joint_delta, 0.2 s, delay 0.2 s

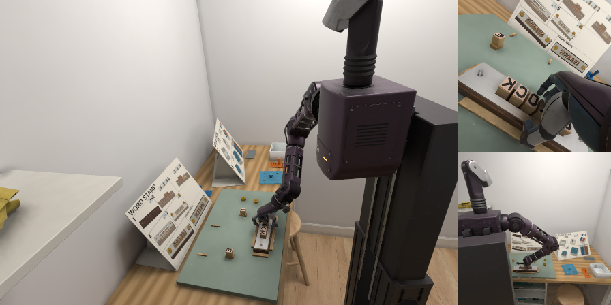R joints 5 57 -78 106 -32 -52 122, 267 -216 52, 6 16 -99, 97 -25 2, 31, tips 12 11 91, 13 70 93, 5 38 53, -9 36 47, -18 35 43. Torso joints 888. Base. Camera 324 617 835, 6 -89 -45, -99 -1 -11

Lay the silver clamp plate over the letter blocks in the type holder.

R499515501522503496493514t501490510i500509509m500497509r501497507l501498505 B500500500
